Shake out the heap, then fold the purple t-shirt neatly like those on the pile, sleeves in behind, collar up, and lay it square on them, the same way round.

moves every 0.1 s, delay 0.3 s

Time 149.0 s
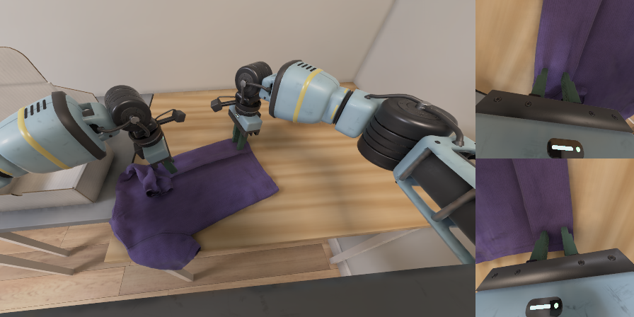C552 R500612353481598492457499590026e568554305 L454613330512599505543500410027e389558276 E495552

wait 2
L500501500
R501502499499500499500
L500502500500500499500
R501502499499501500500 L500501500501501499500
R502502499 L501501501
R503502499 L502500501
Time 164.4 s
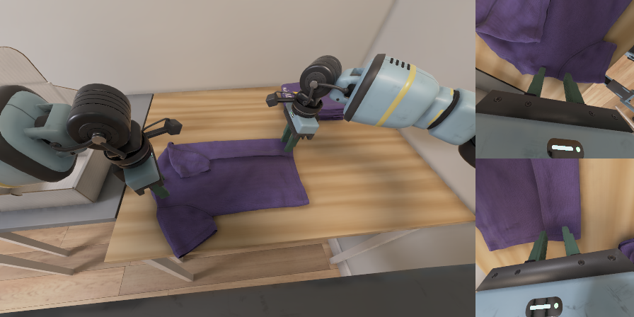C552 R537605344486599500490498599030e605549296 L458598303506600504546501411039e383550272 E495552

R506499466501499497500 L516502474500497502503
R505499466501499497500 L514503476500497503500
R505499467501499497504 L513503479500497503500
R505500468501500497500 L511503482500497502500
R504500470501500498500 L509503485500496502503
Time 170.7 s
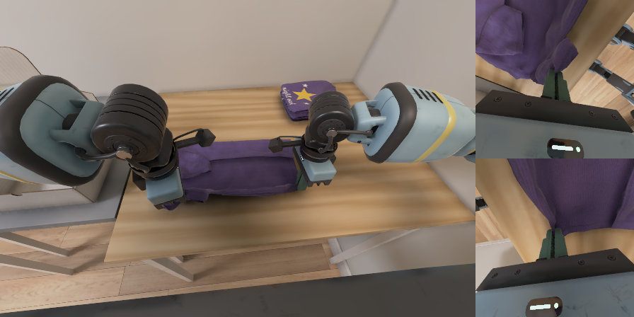C552 R542608312501600492489508599004e614549290 L470592297499600506531506405003e394546282 E495552

R500499504495501499500 L498497517497508500500
R500499504495501499500 L498498517497508500500
R500499504495501499500 L498500517496508499500
R499500504495500500500 L499501518496509499500
R499500504495500500500 L499503518496509499500
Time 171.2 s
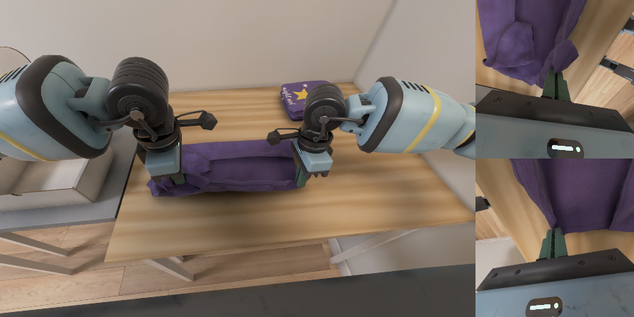C552 R542607314502599483491517598004e611549292 L469590307500600500516500401003e396545283 E495552

R500501504495500499500 L498506518497509499500
R500501504495500499500 L498508518497509499500
R499502504495500500500 L498510518496509499500
R500502504495500500500 L498511517496509499500
R500502504495500499500 L499511516496509499500
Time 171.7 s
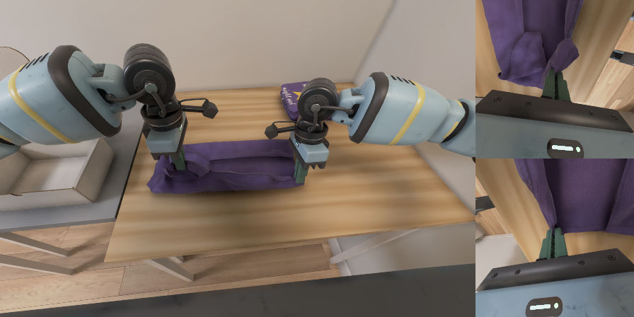C552 R541607316503597474491526596004e608550294 L468592316501600493500493400003e399546285 E495552

R499501503495500499500 L499511514497509499500
R500502503495500499500 L499511513497508499500
R500502503496500500500 L499511512497507499500
R500503502497500500500 L499512512497506498500
R500503502497500500500 L499513511498505498500
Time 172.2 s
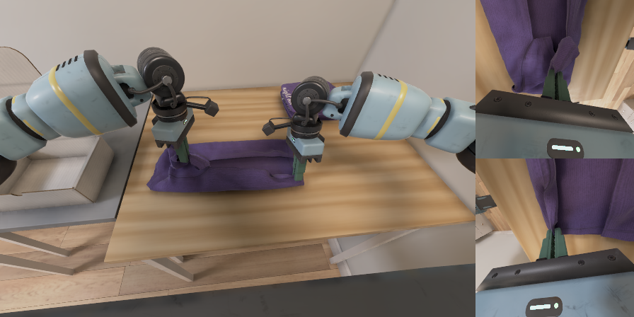C552 R541608319504594465492535593004e604551296 L467598325501599485483485403003e405549287 E495552

R500503502496500499500 L498512510498505499500
R500502502496500499500 L499511509498506499500
R500502501496500500500 L499510507497506499500
R500502500497500500500 L500508504497505499500
L500504502499503499500
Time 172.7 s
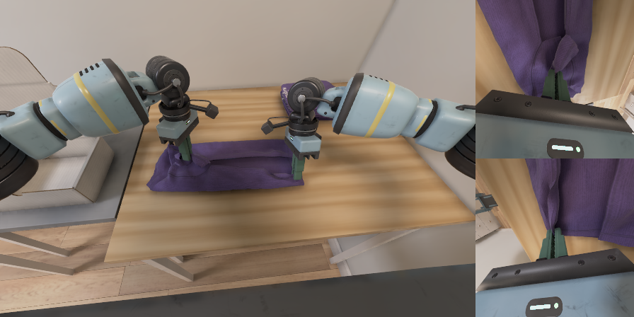C552 R541609320504591459492541591004e601552297 L467604332502598480472481406003e410552289 E495552

hold
L500500500500501500500
hold
R500500500499500500500
hold
